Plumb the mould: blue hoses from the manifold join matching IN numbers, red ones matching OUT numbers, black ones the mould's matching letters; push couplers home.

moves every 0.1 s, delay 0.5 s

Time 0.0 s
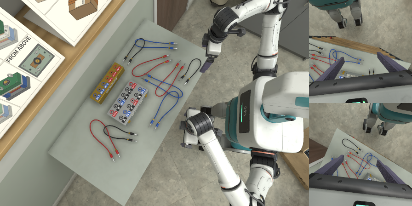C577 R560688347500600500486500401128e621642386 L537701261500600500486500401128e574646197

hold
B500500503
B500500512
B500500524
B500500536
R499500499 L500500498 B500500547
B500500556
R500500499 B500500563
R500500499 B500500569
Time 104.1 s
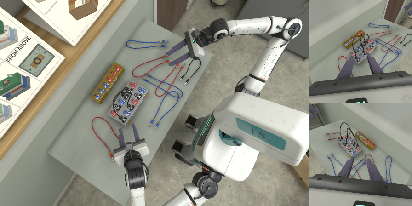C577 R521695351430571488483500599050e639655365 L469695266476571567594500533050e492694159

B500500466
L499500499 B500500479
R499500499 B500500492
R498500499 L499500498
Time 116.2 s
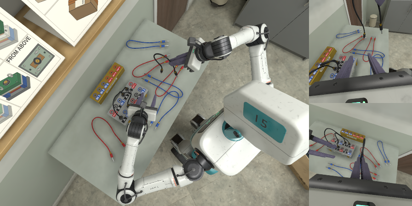C577 R518684339442580516529502596005e614666365 L494715307518567572598495481056e470703192

R496498498
hold
hold
hold
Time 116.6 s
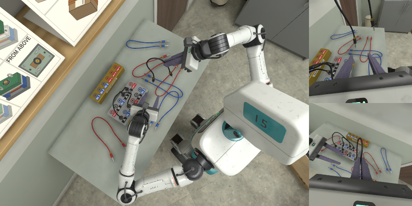C577 R512680336437577511517501599005e610666363 L497719308522566572597494475056e471705191

R501500500500499500500
hold
R500500500
hold
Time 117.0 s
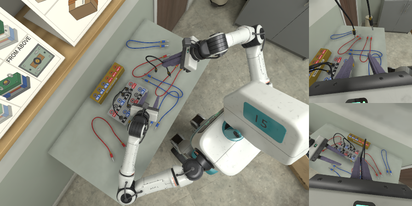C577 R511679335437577510515500599005e608665362 L497719308522566572597494475056e471705191

hold
hold
hold
hold
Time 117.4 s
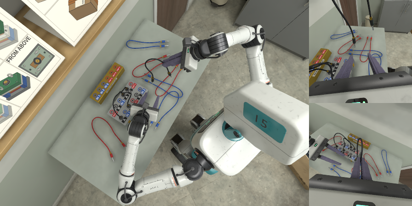C577 R511679335437577509514500599005e608665363 L497719308522566572597494476056e471705191

hold
hold
hold
hold
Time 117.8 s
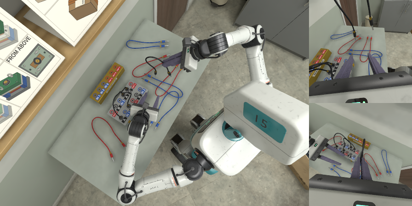C577 R511679335437577509515500599005e608665363 L497719308522566572597494476056e471705191

hold
hold
hold
hold
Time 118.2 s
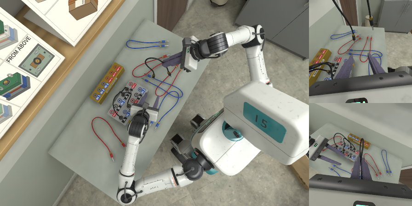C577 R511679335437577509515500599005e608665363 L497719308522566572597494476056e471705191

hold
hold
hold
hold
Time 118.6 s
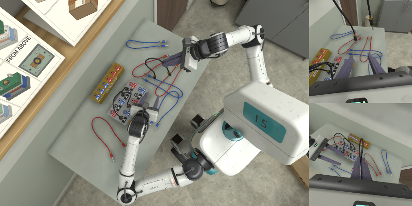C577 R511679335437577509515500599005e608665363 L497719308522566572597494476056e471705191

hold
hold
hold
hold
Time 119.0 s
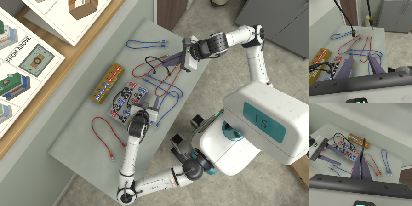C577 R511679335437577509515500599005e608665363 L497719308522566572597494476056e471705191

hold
hold
hold
hold
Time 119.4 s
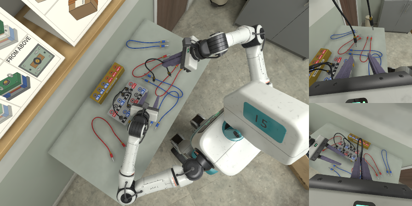C577 R511679335437577509515500599005e608665363 L497719308522566572597494476056e471705191

hold
hold
R500499497 L500499505499500501494
R499499495 L500498511497500502500
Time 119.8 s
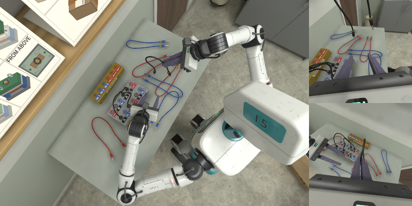C577 R511679335437577509515500599005e608665363 L497719308522566572597494476056e471705191

R499500498 L500496519494500504500e491492538
R500501504 L500494525491500506500
R501500508 L500494529490500507500
R502500509 L501494530490500507500
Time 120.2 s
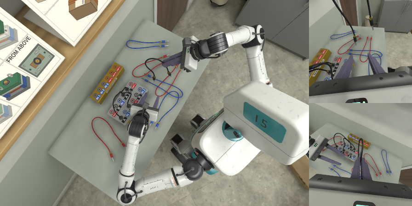C577 R511679335437577509515500599005e608665363 L497719308522566572597494476056e471705191

L502496528493500505500
L503498525496500504500
R500499495 L503501522498500502500
R499500493 L504503521
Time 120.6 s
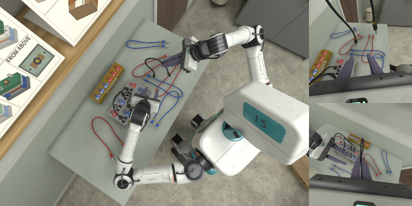C577 R511679335437577509515500599005e608665362 L497717317518575564597498476050e467703207

R499500495 L505504519
L505503517
L503502513
L502501508
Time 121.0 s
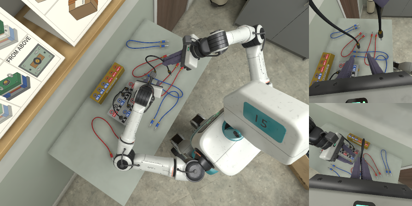C577 R511679336437577509515500599005e609666363 L498716329512582556597502475050e467697227

L501500504
hold
hold
L500500500500500500460
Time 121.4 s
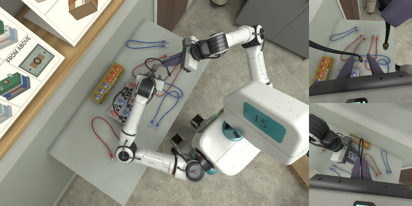C577 R511679335437577509515500599005e608665363 L500718337513582556597502475050e469696236

L500500500500500500460
L500500500500500500460
L500500500500500500460
L500500500500500500480
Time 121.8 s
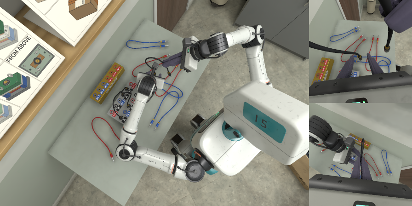C577 R511679335437577509515500599005e608665363 L500718338512582556597502475050e469696237

hold
hold
hold
hold
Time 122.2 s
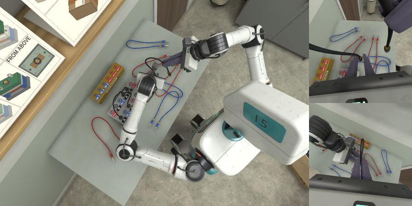C577 R511679335437577509515500599005e608665363 L500718338512582556597502475014e469696238

hold
R498501499 L496497497500499500500
R495503497 L490493494501498500500
R494504496500499500500 L480488488502497500500
R493504495500498500500 L472483483502496500500
R491505493500498500500 L466478479502495499500
R488507492500498500500 L461475477502494499500
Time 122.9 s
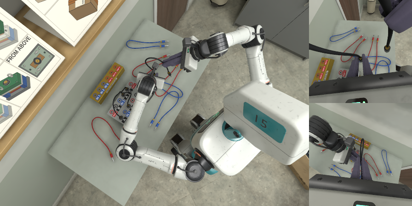C577 R511679335437577509515500599005e608665363 L500718338512582556597502475013e469696238

R484510489500497501500e490501496 L459474476502494499500
R480514485500495500500 L459475476503494500500
R475517482500494500500 L459476476503494500500
R470519479500493500500 L458479476503493499500
